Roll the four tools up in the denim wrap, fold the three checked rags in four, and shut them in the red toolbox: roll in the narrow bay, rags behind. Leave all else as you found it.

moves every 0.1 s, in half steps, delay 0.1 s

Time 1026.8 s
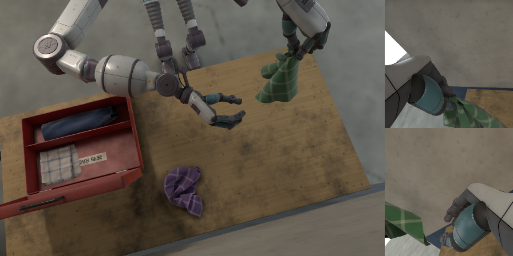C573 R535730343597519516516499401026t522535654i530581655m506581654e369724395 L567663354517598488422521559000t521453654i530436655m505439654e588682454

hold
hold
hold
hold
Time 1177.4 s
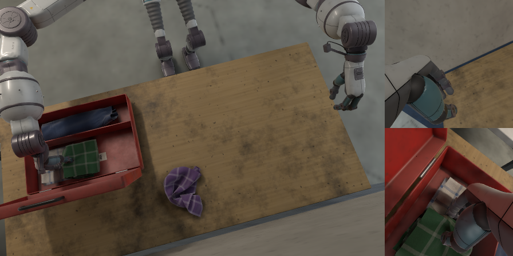C573 R360795307548587512416550479024t521536653i530581654m506580654e333721420 L631757357490598483470514594023t521464653i530421655m506421655e624764490

hold
Ri500499500
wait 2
R497500501
R494500498
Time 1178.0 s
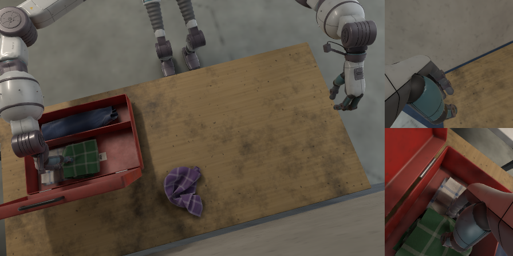C573 R360795307548587512416550479025t522535654i530580655m506581655e333721420 L631757357490598483470514594023t521464653i530421655m506421655e624764490

R488498496
R483496496502500501500
R479494495501500503500
R476492496499500504500
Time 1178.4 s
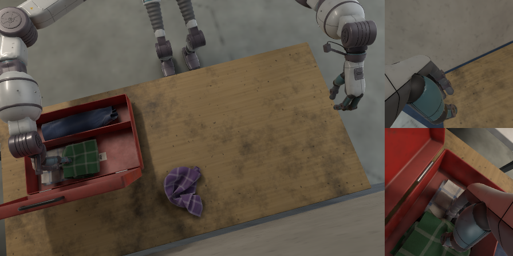C573 R358794307548587512416550479025t522535654i530580655m506581655e333721420 L631757357490598483470514594023t521464653i530421655m506421655e624764490

R476486496499500509500
R479480495498500511500
R485474494496500512500
R488470496496498517500
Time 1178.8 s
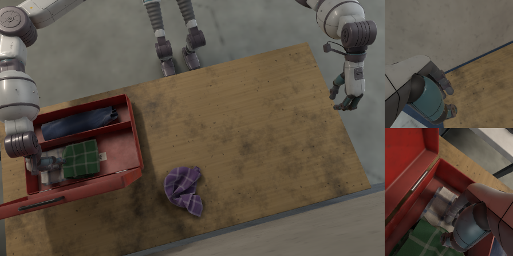C573 R353791305543590511413544478025t522535654i530580655m506581655e333720420 L631757357490598483470514594023t521464653i530421655m506421655e624764490

R496460499495496518500
R504450501495492518500e499476504
R511440502495488518500
R517438504495486521500e496486509
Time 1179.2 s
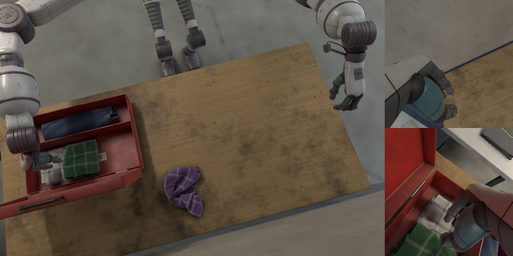C573 R352783305531595509409533473025t522535654i530580655m506581655e333717421 L631757357490598483470514594023t521464653i530421655m506421655e624764490

R524438507494484520500
R533442508495484518500
R547446513494482515500
R561452518494478513500
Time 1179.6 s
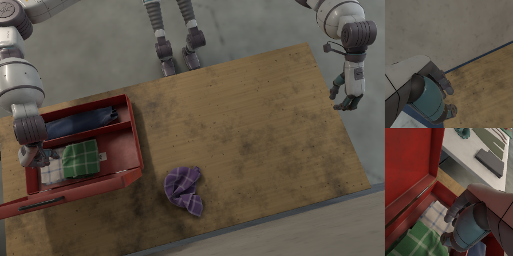C573 R357770307517598507409519462025t521535654i530580655m506581655e332714423 L631757357490598483470514594023t521464653i530421655m506421655e624764490

R572460523492476512500e490502510
R578462525493476510500e494504505
R581464527494476508500e499496502
R582462525494476508500e503488499
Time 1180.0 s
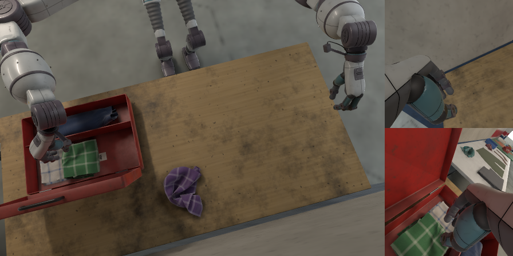C573 R371762311508600503416508447025t522535654i530580655m506581655e330713424 L631757357490598483470514594023t521464653i530421655m506421655e624764490

R581466527493476510500e507484497
R582462525493476510500
R582464525494476508500
R582464525494476508500
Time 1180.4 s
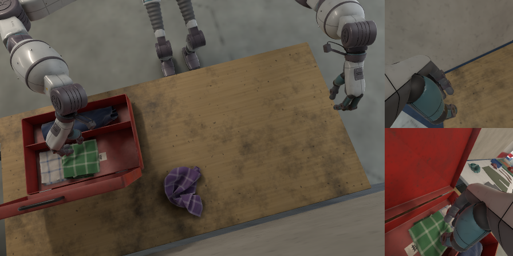C573 R389753318500600498427498431025t522535654i530580655m506581655e332710424 L631757357490598483470514594023t521464653i530421655m506421655e624764490

R573468524494478508500e511502488
R563470522495480507500
R543480515498486503500
R529488508499492502500
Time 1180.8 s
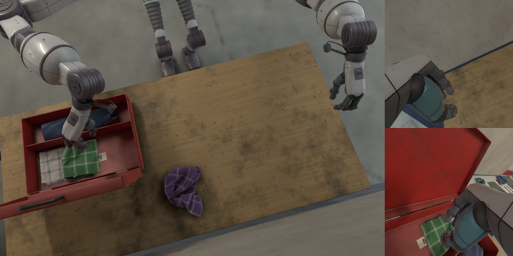C573 R401748322495600494437492423025t522535654i530580655m506581655e333710422 L631757357490598483470514594023t521464653i530421655m506421655e624764490

hold
R504500501500498500500
hold
hold
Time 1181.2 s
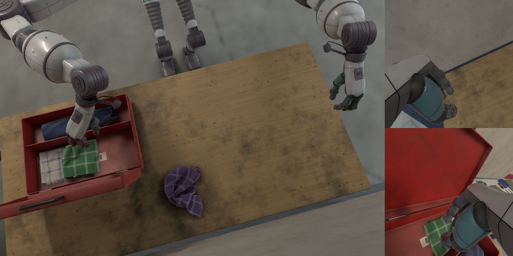C573 R404747322495600493439492421025t522535654i530580655m506581655e334709421 L631757357490598483470514594023t521464653i530421655m506421655e624764490

R509500501t500499500i500501500m500501500
R519500504500496500500t500496500i500504500m500504500
R541500507499492502500t500493500i500508500m500507500
R559498509497490501500t500490500i500510500m500510500e521488483
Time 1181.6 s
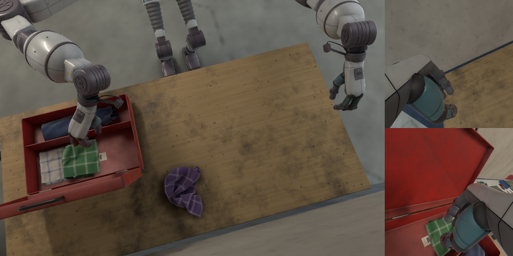C573 R406747323495600493441492420029t521533654i530583655m506583655e335709421 L631757357490598483470514594023t521464653i530421655m506421655e624764490

R579498513497488501500t500491500i500509500m500509500e530482477
R587498514497486501500e535484473
R592502515498484503500e539484471
R592500515496484502500e542484471
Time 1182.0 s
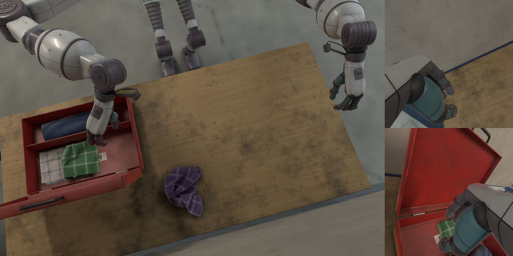C573 R422746326495599491448489415049t521524654i530593655m506593655e340706417 L631757357490598483470514594023t521464653i530421655m506421655e624763490

R592500515497484501500e542488471
R590502514497484501500e544486472
R586510506497484501500
R583516496497484501500
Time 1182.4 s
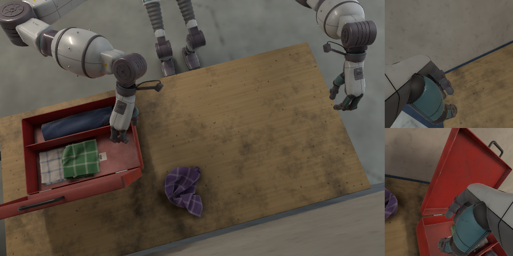C573 R441747328494599488458486410049t521523654i530593655m506593655e349703410 L631757357490598483470514594023t521464653i530421655m506421655e624764490

R575530483500484500500
R568540472500484500500
R561552464500484500500e541514472
R560554459498482499500e540514474
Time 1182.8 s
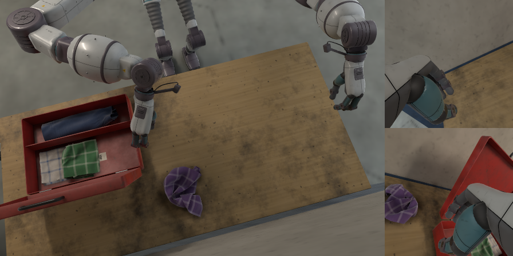C573 R456753325495599487469486406049t521523654i530593655m506593655e359704404 L631757357490598483470514594023t521464653i530421655m506421655e624764490

R560554459499482497500e543518474
R558552458498482499500e539522476
R553552461498484499500e538522477
R545544466498486499500
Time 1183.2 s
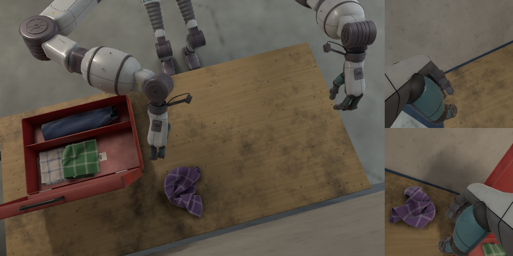C573 R469764316497599487481486403049t521523654i530593655m506593655e368707398 L631757357490598483470514594023t521464653i530421655m506421655e624764490

R531532476498490499500
R519520486498494499500
R507508493
hold
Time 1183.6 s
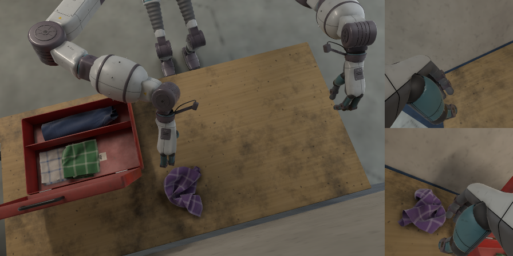C573 R475770312498599486487486402049t521523654i530593655m506593655e374710395 L631757357490598483470514594023t521464653i530421655m506421655e624763490

hold
hold
R502502497500496500500
R506504492500490500500
R511508484503482499500
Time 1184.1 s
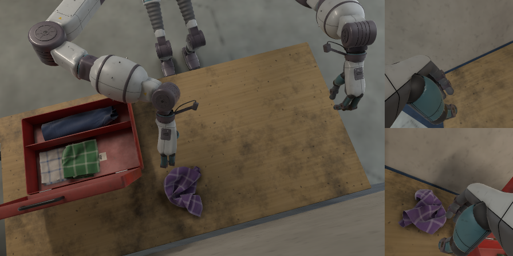C573 R475770312498599486487486402049t521523654i530593655m506593655e374711395 L631757357490598483470514594023t521464653i530421655m506421655e624763490

R519510476503476499500
R524514468504468501500
R529514464504464501500e507512493
R531514463503462499500e512510494
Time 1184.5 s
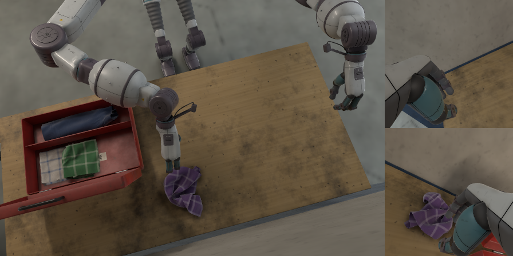C573 R479772308500599488504488401049t521523654i530593655m506593655e374713394 L631757357490598483470514594023t521464653i530421655m506421655e624763490

R532516464503460499500e516516491
R532518464504460501500e522520489
R531518463506462499500e525522488
R528520463504462498500e525524488
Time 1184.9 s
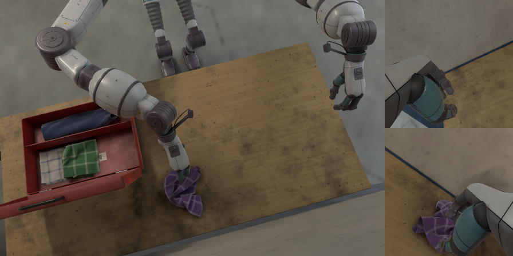C573 R485776300501600492531492405049t521523654i530593655m506593655e378716392 L631757357490598483470514594023t521464653i530421655m506421655e624764490

R526528467503462499500e528530488
R523534467503464499500e530532489
R519542469503466499500
R514546476503470502500
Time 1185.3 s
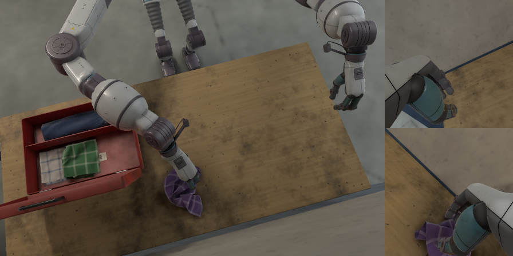C573 R491780293503600495555494416049t521523654i530593655m506593655e385721390 L631757357490598483470514594023t521464653i530421655m506421655e624763490

R511546481502476501500
R507542490502486501500
R501540496500494500500
R501532498
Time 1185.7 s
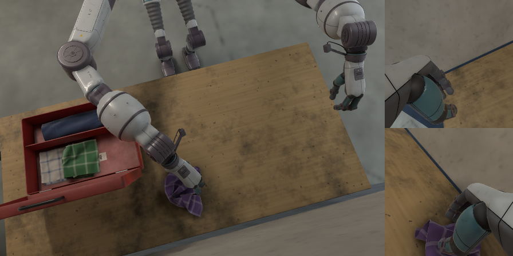C573 R493790289502600498568497427049t521523654i530593655m506593655e391729388 L631757357490598483470514594023t521464653i530421655m506421655e624764490

R500526500
R500520500
R500514500
hold
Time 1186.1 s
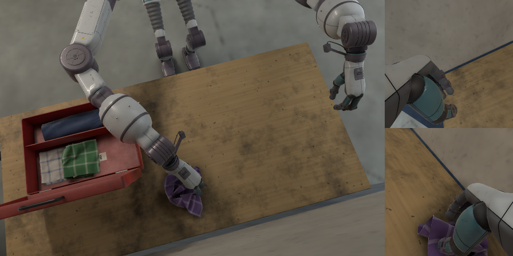C573 R493796289503600497569496428049t521523654i530593655m506593655e391733388 L631757357490598483470514594023t521464653i530421655m506421655e624764490

hold
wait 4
R500502500t500506500i500495500m500496500
R500504500t500508500i500493500m500494500e504492498
R500506500e504494498
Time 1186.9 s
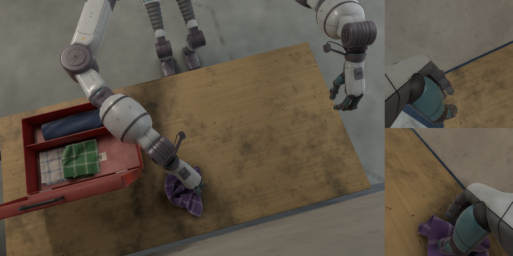C573 R493796289503600497569496427048t521524654i530592655m506593655e391733388 L631757357490598483470514594023t521464653i530421655m506421655e624764490

Rt500506500i500493500m500494500
R500504500t500505500i500493500m500494500
Rt500505500i500493500m500494500
Rt500505500i500493500m500494500
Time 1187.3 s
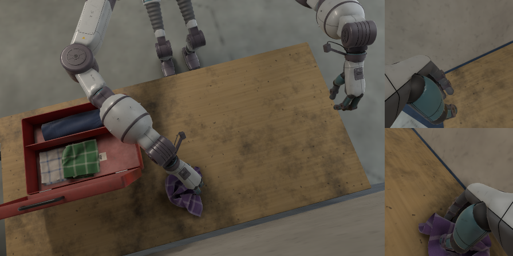C573 R494797289503600497569496427031t521533654i530583655m506585655e391732388 L631757357490598483470514594023t521464653i530421655m506421655e624764490

Rt500505500i500493500m500494500
Rt500505500i500493500m500494500
Rt500506499i500493499m500494499
Rt500506499i500493499m500494499
